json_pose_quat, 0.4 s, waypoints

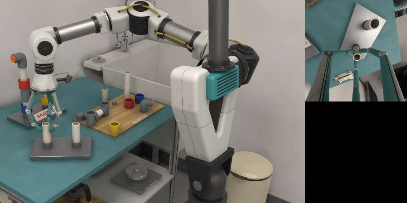R 544 197 88, -3 5 -100, -64 76 6, 20, tips 0 -13 198, 14 9 199, -16 10 199. Base. Camera -472 880 759, 57 -70 -43, -76 -65 5
{"arm": {"position": [0.544, 0.197, 0.088], "rotation": [0.004, 0.342, -0.939, -0.030], "gripper": 0.020, "thumb": [0.000, -0.013, 0.198], "index": [0.014, 0.009, 0.199], "middle": [-0.016, 0.010, 0.199]}, "base": [0.000, 0.000, 0.000]}

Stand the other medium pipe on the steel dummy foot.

{"arm": {"position": [0.544, 0.197, 0.093], "rotation": [0.004, 0.342, -0.939, -0.029], "gripper": 0.025, "thumb": [0.000, -0.015, 0.198], "index": [0.016, 0.010, 0.199], "middle": [-0.018, 0.012, 0.199]}}
